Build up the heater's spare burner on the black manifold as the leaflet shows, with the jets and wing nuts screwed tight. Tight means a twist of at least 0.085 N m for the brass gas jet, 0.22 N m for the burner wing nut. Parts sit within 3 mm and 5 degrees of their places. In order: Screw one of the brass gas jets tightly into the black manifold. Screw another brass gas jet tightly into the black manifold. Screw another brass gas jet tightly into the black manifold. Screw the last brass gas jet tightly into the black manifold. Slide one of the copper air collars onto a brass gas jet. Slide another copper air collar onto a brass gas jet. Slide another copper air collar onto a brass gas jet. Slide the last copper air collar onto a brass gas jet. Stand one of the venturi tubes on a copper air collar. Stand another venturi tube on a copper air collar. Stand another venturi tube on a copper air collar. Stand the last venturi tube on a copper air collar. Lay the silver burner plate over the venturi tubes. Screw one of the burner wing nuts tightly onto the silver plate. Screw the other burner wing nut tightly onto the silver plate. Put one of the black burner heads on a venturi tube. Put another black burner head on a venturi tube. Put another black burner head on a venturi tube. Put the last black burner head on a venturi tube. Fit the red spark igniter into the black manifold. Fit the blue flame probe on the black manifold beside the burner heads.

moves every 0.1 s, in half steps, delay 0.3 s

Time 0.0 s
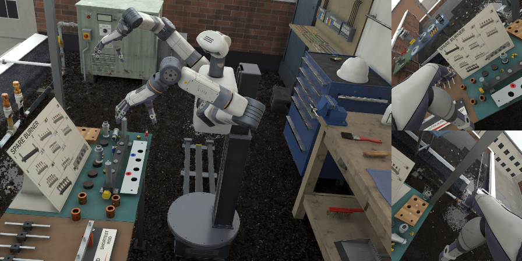C531 R411649642500600500400500500096t515488623i521606624m504606625r487607622l472604602e469628714 L464652510500600500600500500096t515512623i521394624m504394625r487393622l472396602e560640516

hold
R500498500 L500498500
R500492500e500490500 L500492500e500490500
R500482500e500480500 L500482500e500480500
R500472500e500472500 L500472500e500472500
R500464500e500466500 L500464500e500466500
R500456500e501458498 L500456500e500458500
R500448500e501454498 L500448500e497452501
R500448500e501454498 L500448500e497452501
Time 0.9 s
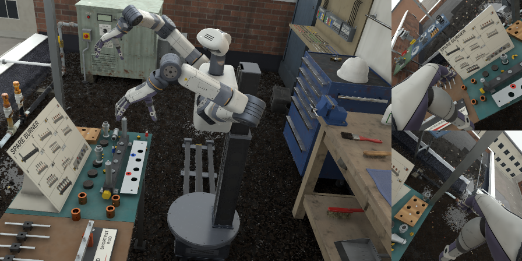C531 R411646642500600500400500500096t515488623i521606624m504606625r487607622l472604602e469624714 L464648510500600500600500500096t515512623i521394624m504394625r487393622l472396602e560637516

R500450500e501454498 L500450500e499454502
R500458500e500458500 L500460500e500458500
R500460500e499458502 L500460500e500460500
R500460500e499458502 L500458500e500458500
R500456500e500456500 L500456500e500456500
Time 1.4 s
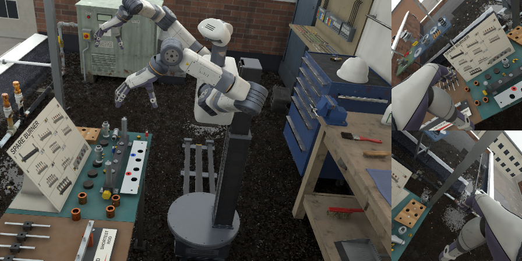C531 R411633642500600500400500500096t515488623i521606624m504606625r487607622l472604602e469613713 L464635510500600500600500500096t515512623i521394624m504394625r487393622l472396602e560624516

R500456500e500456500 L500456500e500456500
R500456500e500456500 L500458500e500458500
R500458500e500458500 L500458500e500458500
R500458500e500458500 L500458500e500458500
R500460500e500458500 L500460500e500458500
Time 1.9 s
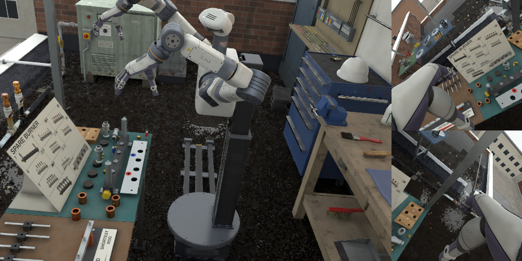C531 R411622642500600500400500500096t515488623i521606624m504606625r487607622l472604602e469601714 L464624510500600500600500500096t515512623i521394624m504394625r487393622l472396602e560613516

R500458500e500458500 L500458500e500458500
R500458500e500458500 L500458500e500458500
R500458500e500458500 L500458500e500458500
R500458500e500458500 L500458500e500458500
R500456500e500458500 L500456500e500458500
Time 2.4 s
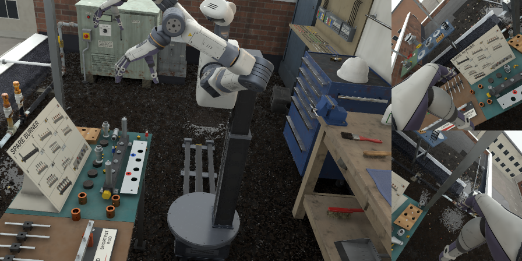C531 R411611642500600500400500500096t515488623i521606624m504606625r487607622l472604602e469590714 L464613510500600500600500500096t515512623i521394624m504394625r487393622l472396602e560602516

R500458500e500458500 L500458500e500458500
R500462500e500460500 L500462500e500460500
R500462500e499460502 L500462500e500460500
R500458500e500458500 L500460500e500458500
R500458500e500458500 L500458500e500458500
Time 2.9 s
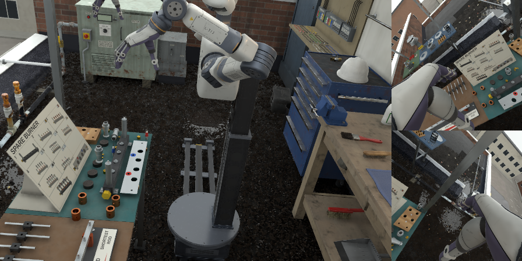C531 R411599642500600500400500500096t515488623i521606624m504606625r487607622l472604602e469579713 L464602510500600500600500500096t515512623i521394624m504394625r487393622l472396602e560591516

R500458500e500458500 L500458500e500458500
R500462500e499460502 L500460500e501460498
R500468500e498460503 L500466500e504462498
R500476500e497468505 L500476500e504470498
R500486500e499482502 L500486500e503482499
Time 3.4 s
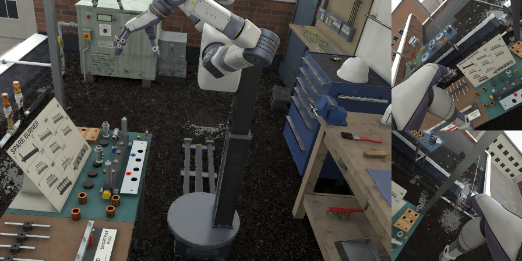C531 R411588642500600500400500500096t515488623i521606624m504606625r487607622l472604602e469568714 L464591510500600500600500500096t515512623i521394624m504394625r487393622l472396602e560580516

hold
hold
hold
hold
R500498500
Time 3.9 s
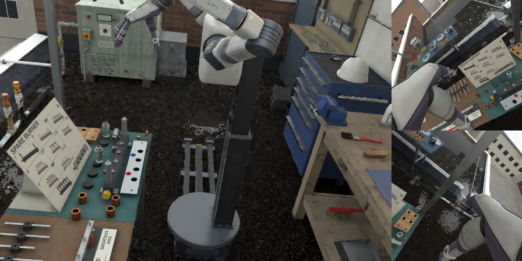C531 R412583642500600500400500500096t515488623i521606624m504606625r487607622l472604602e469562714 L464585510500600500600500500096t515512623i521394624m504394625r487393622l472396602e560574516

B500503503
B500511510
L500500496 B500522520
B500533530
B501542539
B502550547
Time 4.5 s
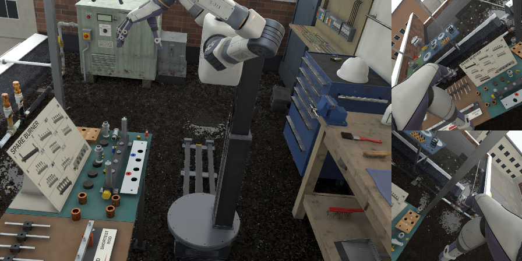C531 R411583638500600499400500498096t515488623i521606624m504606625r487607622l472604602e468562711 L467585507500600499600500502096t515512623i521394624m504394625r487393622l472396602e562574515

B504557552
B508562557
B510564559
B513565561
B516563559
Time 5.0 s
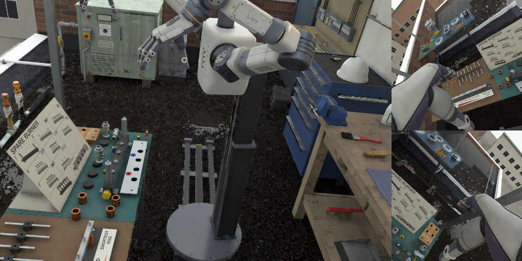C531 R414583587500600500402500482096t515488623i521606624m504606625r487607622l472604602e458562674 L491585466500600500598500518096t515512623i521394624m504394625r487393622l472396602e581574494

B518559556
B519553552
B518546546
B516537538
B513528529
